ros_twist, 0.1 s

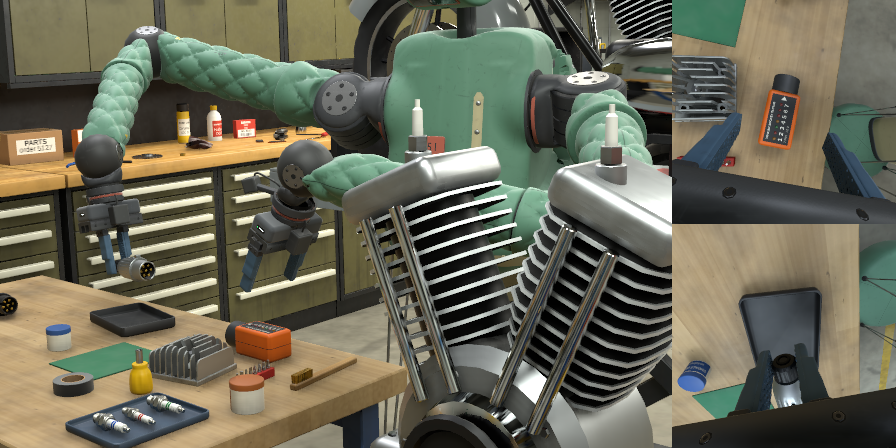R 481 -551 105, 8 20 -98, -93 36 0, 23. L 586 -168 137, -16 -44 -89, -95 32 1, 85. Camera 1997 638 517, -89 -43 -18, -43 90 -3

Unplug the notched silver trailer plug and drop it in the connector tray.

right_twist: {linear: {x: 0.004, y: 0.003, z: -0.050}, angular: {x: 0.00, y: 0.00, z: 0.00}}
right_gripper: {position: 0.000}
left_twist: {linear: {x: 0.000, y: 0.003, z: 0.001}, angular: {x: 0.00, y: 0.00, z: 0.00}}
left_gripper: {position: 0.085}
